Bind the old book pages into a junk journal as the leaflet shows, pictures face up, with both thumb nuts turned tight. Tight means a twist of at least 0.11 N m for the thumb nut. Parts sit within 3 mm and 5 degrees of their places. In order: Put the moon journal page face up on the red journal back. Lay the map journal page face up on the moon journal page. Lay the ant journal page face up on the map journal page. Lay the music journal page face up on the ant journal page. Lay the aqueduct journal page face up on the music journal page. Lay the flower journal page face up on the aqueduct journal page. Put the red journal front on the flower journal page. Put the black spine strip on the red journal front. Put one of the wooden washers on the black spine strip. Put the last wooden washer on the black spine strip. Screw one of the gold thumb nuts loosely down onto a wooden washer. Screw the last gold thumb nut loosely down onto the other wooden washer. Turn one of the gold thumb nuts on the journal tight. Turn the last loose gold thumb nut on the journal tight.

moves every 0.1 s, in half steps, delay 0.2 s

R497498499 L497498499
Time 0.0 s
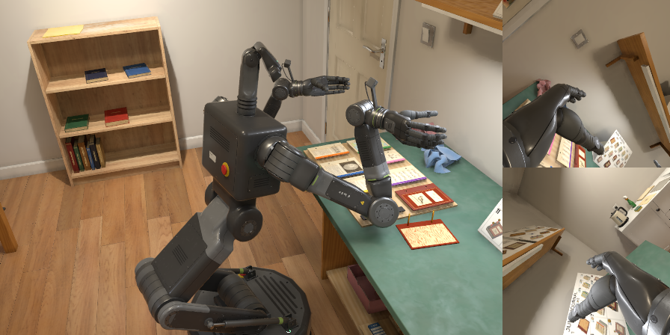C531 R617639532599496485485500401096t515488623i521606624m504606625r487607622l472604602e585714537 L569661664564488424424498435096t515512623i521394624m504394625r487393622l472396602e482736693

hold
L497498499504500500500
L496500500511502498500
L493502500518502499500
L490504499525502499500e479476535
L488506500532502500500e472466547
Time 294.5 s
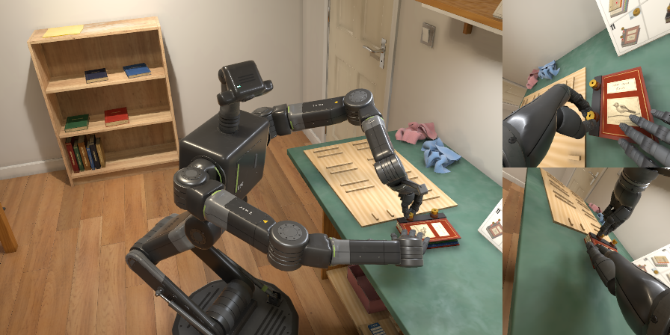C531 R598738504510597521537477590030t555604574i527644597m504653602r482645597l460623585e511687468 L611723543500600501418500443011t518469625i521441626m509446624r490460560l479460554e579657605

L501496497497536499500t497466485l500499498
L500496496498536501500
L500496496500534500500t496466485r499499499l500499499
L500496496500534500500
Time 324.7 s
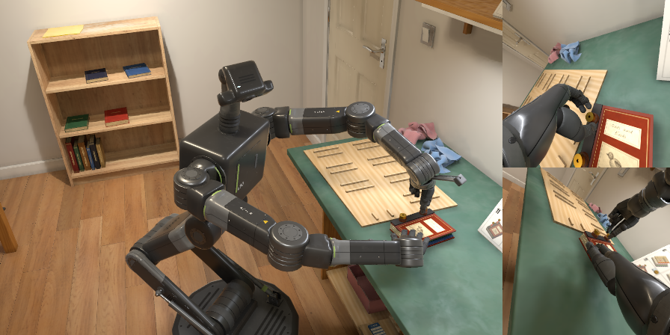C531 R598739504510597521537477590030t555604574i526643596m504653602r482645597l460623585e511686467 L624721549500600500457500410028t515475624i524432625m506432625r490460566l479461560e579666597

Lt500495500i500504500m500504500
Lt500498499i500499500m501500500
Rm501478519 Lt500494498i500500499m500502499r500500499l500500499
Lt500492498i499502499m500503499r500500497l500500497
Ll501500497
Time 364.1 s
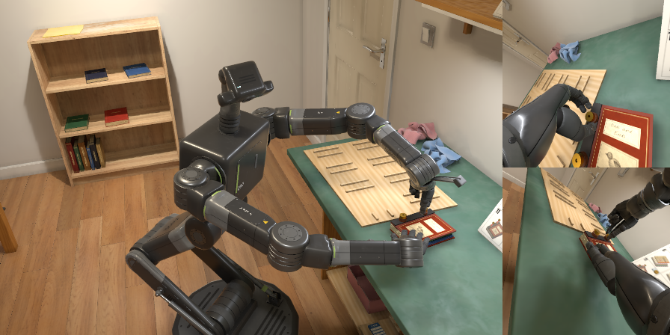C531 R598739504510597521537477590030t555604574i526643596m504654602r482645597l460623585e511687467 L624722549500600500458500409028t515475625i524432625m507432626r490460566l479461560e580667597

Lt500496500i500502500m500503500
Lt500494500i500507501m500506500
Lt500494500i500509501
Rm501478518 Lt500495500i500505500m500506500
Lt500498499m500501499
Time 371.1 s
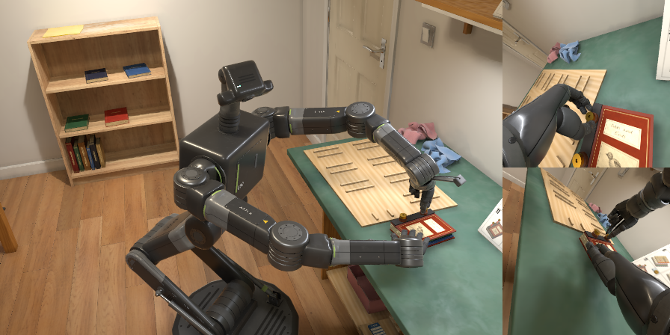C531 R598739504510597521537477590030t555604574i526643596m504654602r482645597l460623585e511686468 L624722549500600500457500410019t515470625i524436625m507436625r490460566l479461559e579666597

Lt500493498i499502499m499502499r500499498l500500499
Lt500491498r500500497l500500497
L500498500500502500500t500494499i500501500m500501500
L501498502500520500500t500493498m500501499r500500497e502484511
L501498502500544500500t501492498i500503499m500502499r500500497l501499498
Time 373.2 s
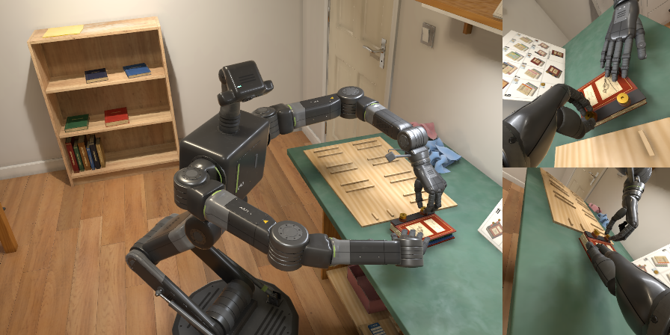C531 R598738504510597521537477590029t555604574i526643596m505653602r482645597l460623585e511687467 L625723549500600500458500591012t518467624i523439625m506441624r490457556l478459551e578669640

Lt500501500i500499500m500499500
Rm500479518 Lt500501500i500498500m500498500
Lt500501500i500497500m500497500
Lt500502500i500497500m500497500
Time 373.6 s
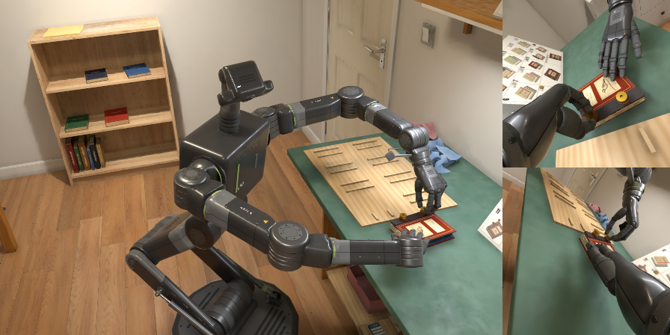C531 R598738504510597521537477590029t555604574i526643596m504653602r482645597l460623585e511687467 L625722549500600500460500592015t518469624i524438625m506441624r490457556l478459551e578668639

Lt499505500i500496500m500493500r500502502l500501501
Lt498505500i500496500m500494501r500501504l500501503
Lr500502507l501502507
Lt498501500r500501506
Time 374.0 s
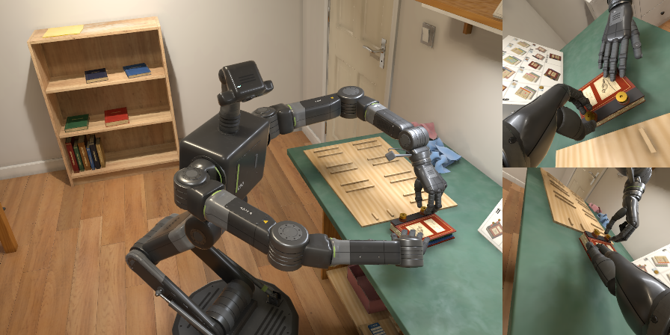C531 R598739504510597521537477590030t555604574i526643596m504653602r482645597l460623585e511687467 L625722549500600500460500592025t517473624i524434625m506434625r490458557l478459552e578668639

L500498500500490500500m501499500r500501503l500500503
L500498500501470502500r500500502l500500502
L500498500501448502500r500500502l500500502
L497498499500432500500
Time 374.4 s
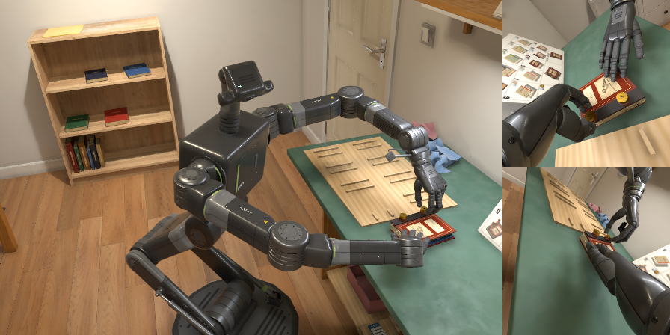C531 R598739504510597521537477590030t555604574i526643596m504653602r482645597l460623585e511687467 L625722549500600500456500590027t515474624i524432625m506432625r490459563l479460557e578668639

L497498499502422499500r500500502
L499498498500412500500
L500498500500402500500
L500498500500394500500
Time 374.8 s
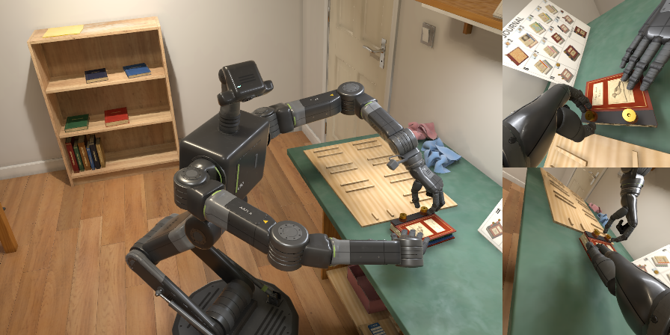C531 R598739504510597521537477590030t555604574i526643596m504653602r482645597l460623585e511687467 L625723549499600501419499559028t515474624i524432625m507432625r490459565l479461559e578664638

L499498498502392499500
L497500499502392499500e508496403
L497500499502392499500
L497498502503390501500e497504395
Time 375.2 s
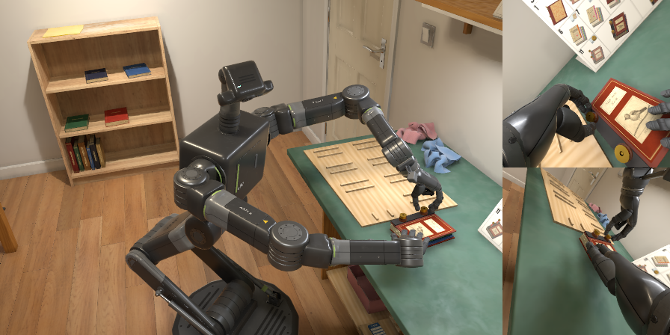C531 R598739504510597521537477590030t555604574i526643596m504654602r482645597l460623585e512687467 L625722549500600499402500481028t515474624i524432625m507432625r490459566l479461559e581662621

L496500500501392502500
L496500500501406502500
L496502500501426502500e487504426
L496500500501454502500
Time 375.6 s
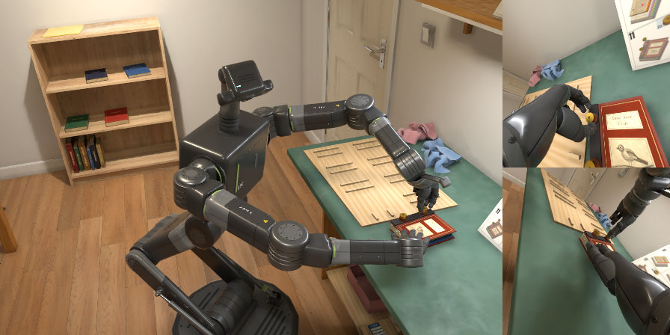C531 R598739504510597521537477590030t555604574i526643596m504654602r482645597l460623585e512686468 L625722549500600499439500421028t515474624i524432625m507432625r490459566l479461559e580664602

L497496499500478500500
Rm501478519
hold
hold
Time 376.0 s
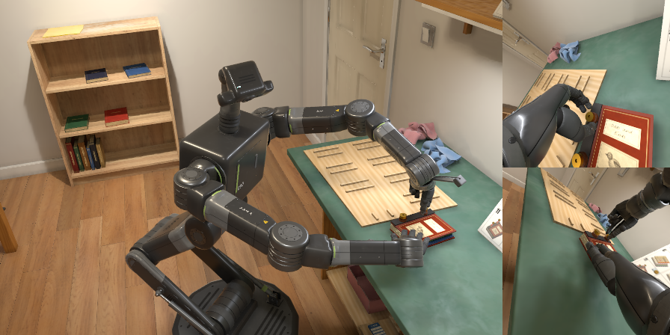C531 R598739504510597521537477590030t555604574i526643596m504654602r482645597l460623585e511687467 L624722549500600500458500409028t515474624i524432625m507432625r490459566l479461559e579664596

hold
Lt500498500i500502500m500503500
Rm500477519 Lt500496500i500504500m500505500
Li500504500
Lt500497500i500504500m500505500
Lt500501500i500504500m500505500
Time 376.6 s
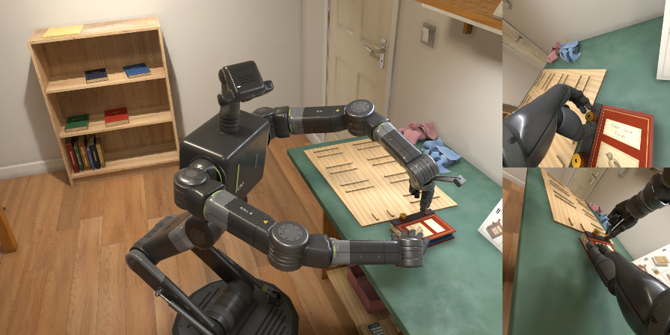C531 R598739504510597521537477590030t555604574i526643596m504654602r482645597l460623585e511686467 L624722549500600500457500409022t515472624i524435625m507435625r490459566l479461559e579664596

Li500504500m500505500
Li500504500m500505500
Li500505500m500505500
Rm501478519 Li500505500m499500500
Lt500499500i499500500m500502499
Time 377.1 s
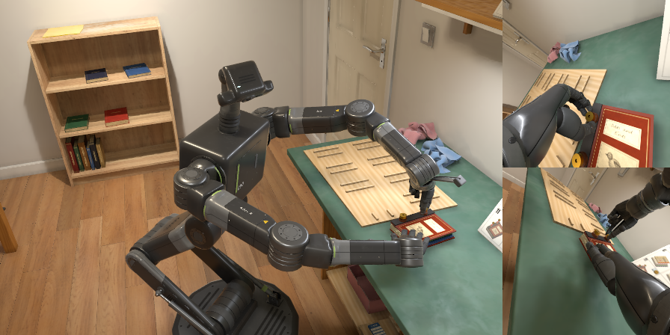C531 R598738504510597521537477590029t555604574i526643596m504653602r482645597l460623585e511686467 L624722549500600500458500409016t515473624i524441626m507442626r490459566l479461559e579664596

L497500499500502500500t501486497i498505498m499507497r500500499l500500499
L498500501500508500500t502476492i498510495m499512494r500500497l500500497
L498498501500514500500t501480494i498510496m499510495l501500497
L500498500500522500500t501479493i498512495m500510495r500500497
L501498502500528500500m500508496r500500497l501499498e502486520
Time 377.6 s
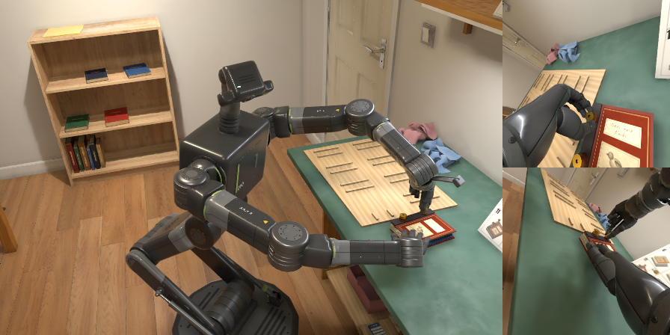C531 R598739504510597521537477590030t555604574i526643596m505654602r482645597l460623585e511687467 L624723549500600500453500412011t516469624i524441625m505445624r490459563l479461557e579664598

L501498502500532500500t501478492i498514495m500509496l500500498
L502498499500534500500t502475491i497515495m500509496r500500497l500500498
L502498499500534500500t504472489i496517493m500510495r500500497l500500498
L501498497500532500500t504470487i495519492m499510495l500499498
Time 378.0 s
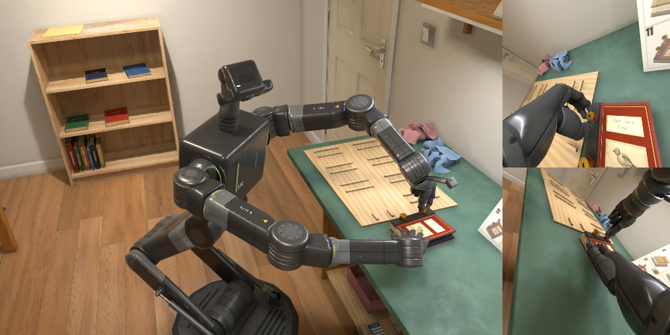C531 R598738504510597521538477590030t555604574i526643596m504653602r482645597l460623585e511686468 L624723550500600500438500422009t515469624i525442625m506447624r490459561l479460555e580662601

Rm501477519 L501498497500532500500r500499497l500499498
L501498497500532500500i497520491l500499498
L500498500500532500500i499522490m500506496
L500498500500532500500m500504497r499499499l500499499
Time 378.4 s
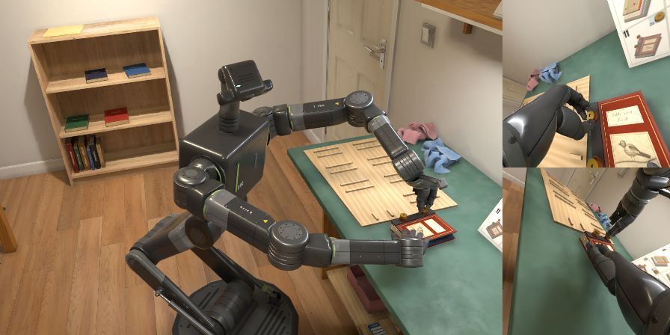C531 R598738504510597521538477590030t555604574i526643596m504653602r482645597l460623585e512686468 L624723549500600501420500440007t516468623i521440626m505451623r490459557l479459552e581660608

L500498500498532501500t502471487m501499501
L501496497498532501500t506471488i490521492m500506498r499498499e501492525
L501496497500528500500
L499496498500520500500t510472488i488522490m500508496
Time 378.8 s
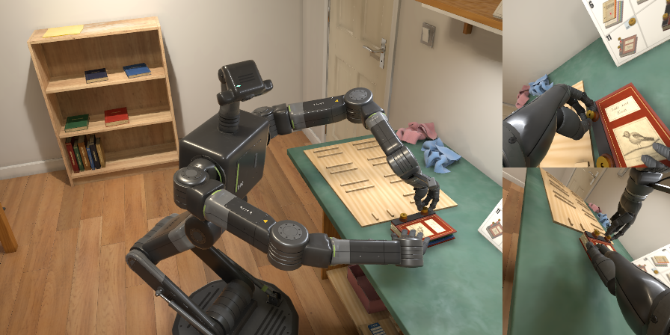C531 R598738504510597521538477590029t555604574i526643596m504653602r482645597l460623585e512686468 L624723550500600500409500459000t511464622i531443625m505455620r490458556l478458551e581660614

L500496500500512500500t512472488i487524489m501507496
hold
Lt514475490m500505497
Rm501478518 Lt514478492i491525489m500504498
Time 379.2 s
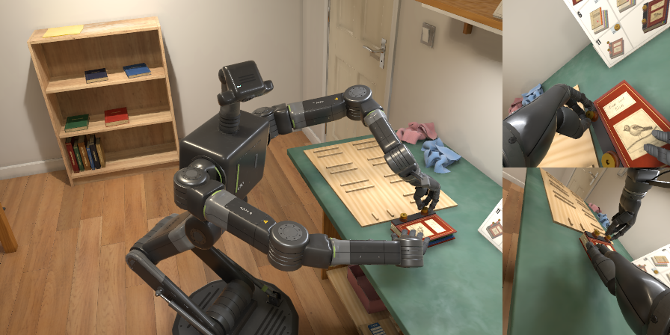C531 R598738504510597521538477590029t555604574i526643596m504653602r482645597l460623585e511686467 L624723549500600501405500468000t509463622i528442627m505457621r490457556l478458551e581659617

Lt514481493i491524489m500503498
Lt506489497i495513496m499501499
Lt498499499i501501499m499499499
Lt498499499i501500499m500498500
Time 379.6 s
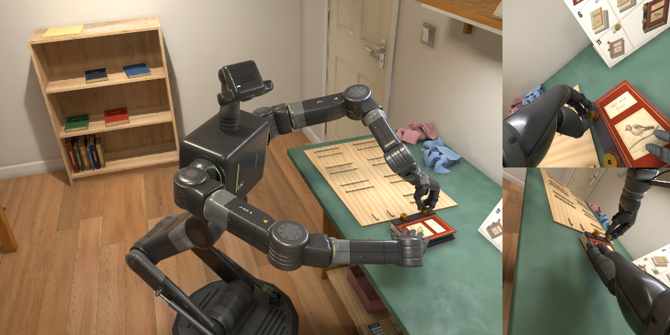C531 R598738504510597521538477590029t555604574i526643596m504653602r482645597l460623585e512686468 L624722550500600501405500468000t512464624i526440627m506458621r490457556l478458551e581659617

Lt499500499i500499499m500498500
Lt500501500i500499500m500497501
Lt500502500i500499500m500496501
Lt502507501i500493499m500482503r500502504l500501503
Rm502479518 Lt503510501i497491499m501477503
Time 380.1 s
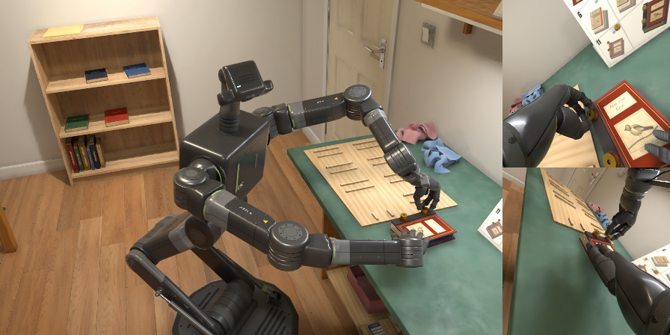C531 R598738504510597521538477590029t555604574i526643596m504653602r482645597l460623585e511686468 L624722549500600501405500468004t510466623i528438627m505456621r490457556l478458551e581659617

Lt504507501i497494499m501472504r500502507l501502506
Li497498499m502472504r500500504l500501503
Li498501500m501493502r500500504l500500503
Lt501500500m500504501l500500502
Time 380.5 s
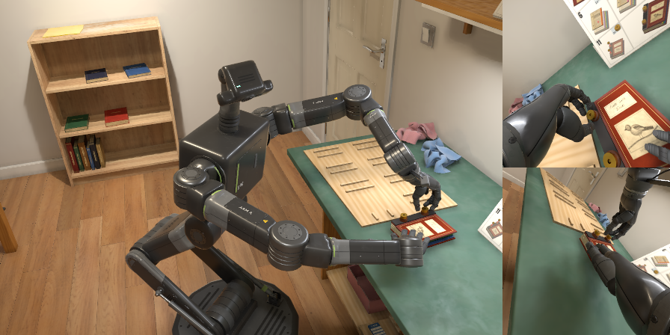C531 R598739504510597521538477590030t555604574i526643596m504653602r482645597l460623585e512687468 L624722549500600501405500468029t513475624i526431626m506431624r490459561l478460556e581659616

Lr500500502
Lr500500502
Lm500502500l501500501
Lr500501501
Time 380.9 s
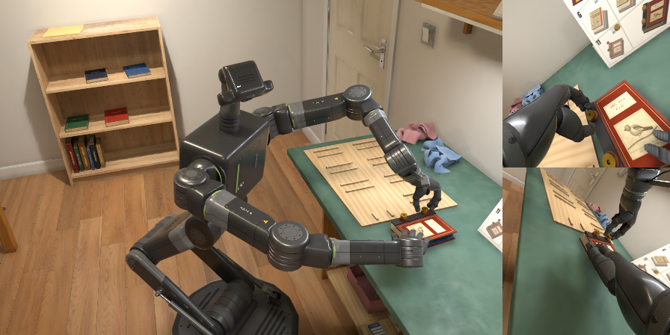C531 R598739504510597521538477590030t555604574i526643596m504653602r482645597l460623585e511686467 L624722549500600501405500468029t514475624i524431626m506430625r490459564l478460558e581659617

Lr500501501
Ll500501501
L502498499
L505498497t500498500i500504500m500503500
Lt500495500i500506500m500505500
L501500497i500507500m500505500
Lt500496500i500507499m500505500
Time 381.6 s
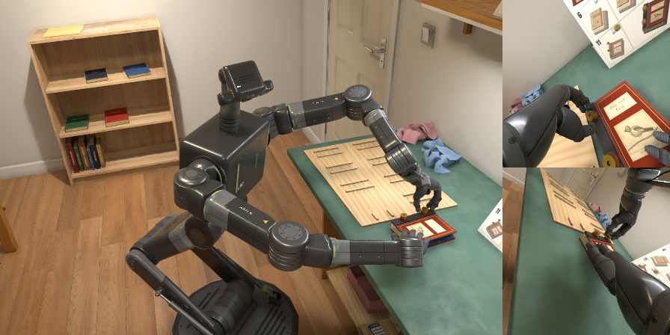C531 R598739504510597521538477590030t555604574i526643596m504653602r482645597l460623585e511686467 L625722549500600501405500468026t515474624i524433626m506433625r490460566l478461560e581659616

Lt500501500i500507499m500505500
Li500506500m500505500
Li499500500m500505500
Rm501478519 Lm500505500
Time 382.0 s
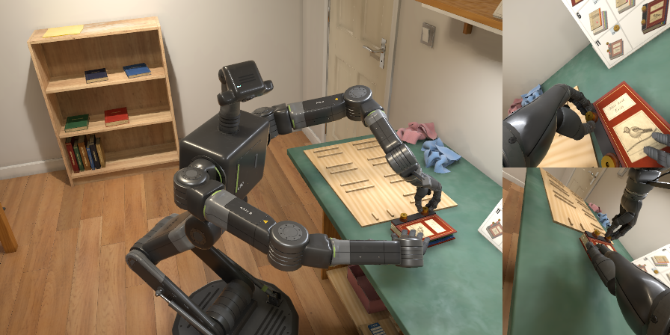C531 R598739504510597521538477590030t555604574i526643596m504653602r482645597l460623585e511686467 L625723549500600501405500468017t515471624i524440625m506439625r490460566l478461560e581659616

L498498501498502501500t501498500i499503499m500501500
L498498501498508501500t501492498i499507498m500503498r500500499l501499499
L497498499500514500500t501487497i499509498m500505497r500500497l501500497
L497498499499522498500
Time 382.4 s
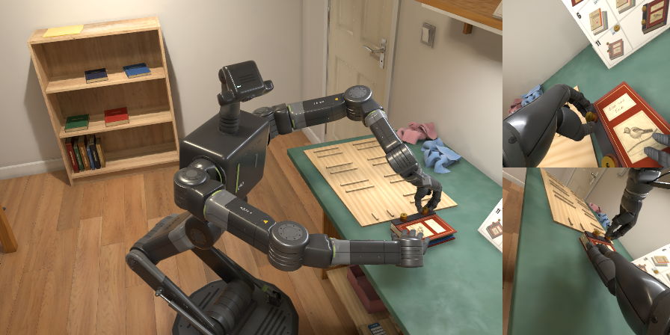C531 R598739504510597521538477590030t555604574i526643596m504654602r482645597l460623585e511686467 L625723549500600500405500468016t515472624i524440626m506443626r490460566l478461560e581659616

L497498499499528498500i498509497r500500497l501500497
L499498498500532500500t500488497m500505498r500500497l501499497
L499498498500534500500t500486496i498511496m499506497
L499498498500534500500t500484495r500500497l500500498e497498527
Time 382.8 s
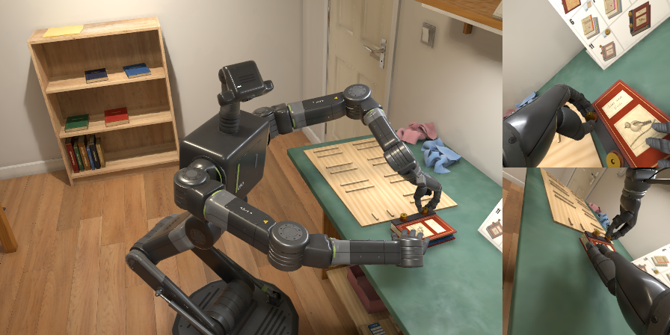C531 R598739504510597521538477590030t555604574i526643596m504653602r482645597l460623585e511686467 L625723549500600500401500485013t516470624i524442626m506443625r490460563l479461556e581660622

L499498498500534500500t499483495i498512496r500499497l500500498
L499498498500532500500l500500498
L499498498498532501500r500499497l500499498
L498498497500532500500
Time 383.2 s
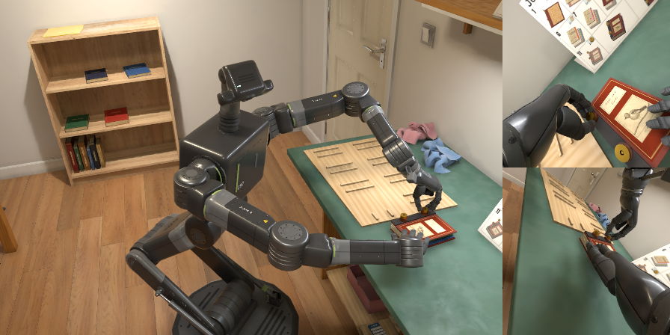C531 R598738504510597521538477590030t555604574i526643596m504653602r482645597l460623585e511686468 L625723549500600501400500508011t515470624i525442626m505445624r490460559l479460553e580660627

L498498497500532500500
Rm501478518 L496498498500528500500i497513495m501503499r500499499l500499499
L497498499500520500500
L497498499500512500500
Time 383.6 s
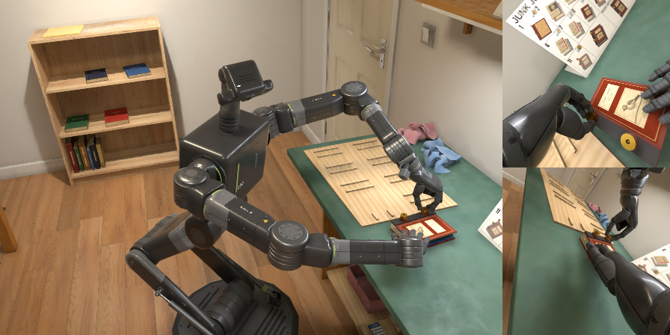C531 R598738504510597521538477590030t555604574i526643596m504653602r482645597l460623585e511686468 L626723549500600500404500527011t515469624i525441626m505445624r490459557l479459552e580661631

Lt499485495i497514495r500499499
hold
hold
Lt499492498i498507498m500501499
